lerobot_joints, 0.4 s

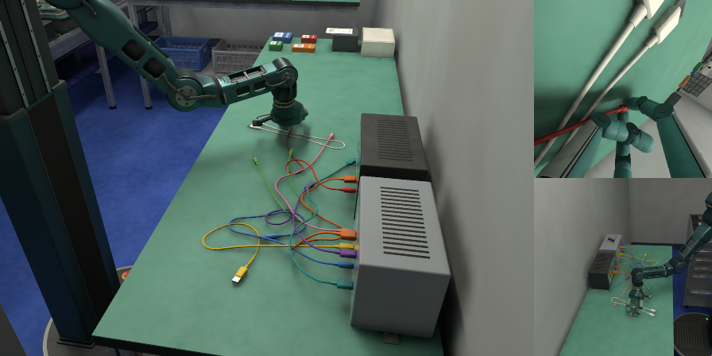R joints -28 32 67 7 -94 -55, 512 354 859, 8 75 -65, 7 65 76, 22, tips 0 30 106, 12 7 153, -12 7 153. Torso joints 690. Base. Camera 660 -893 1488, -15 82 -56, 98 18 -1
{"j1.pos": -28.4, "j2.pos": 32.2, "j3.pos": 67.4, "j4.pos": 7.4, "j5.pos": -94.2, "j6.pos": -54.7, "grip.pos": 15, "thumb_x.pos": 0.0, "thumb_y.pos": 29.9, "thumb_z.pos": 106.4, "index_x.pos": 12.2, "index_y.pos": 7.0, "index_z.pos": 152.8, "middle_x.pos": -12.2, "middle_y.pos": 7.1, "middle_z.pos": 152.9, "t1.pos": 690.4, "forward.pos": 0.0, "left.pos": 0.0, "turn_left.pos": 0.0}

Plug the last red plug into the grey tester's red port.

{"j1.pos": -28.5, "j2.pos": 32.4, "j3.pos": 66.9, "j4.pos": 7.4, "j5.pos": -93.9, "j6.pos": -54.8, "grip.pos": 3, "thumb_x.pos": 0.0, "thumb_y.pos": 29.6, "thumb_z.pos": 105.9, "index_x.pos": -4.4, "index_y.pos": -2.3, "index_z.pos": 145.4, "middle_x.pos": 5.4, "middle_y.pos": -3.3, "middle_z.pos": 145.6, "t1.pos": 690.3, "forward.pos": 0.1, "left.pos": 0.0, "turn_left.pos": 0.0}
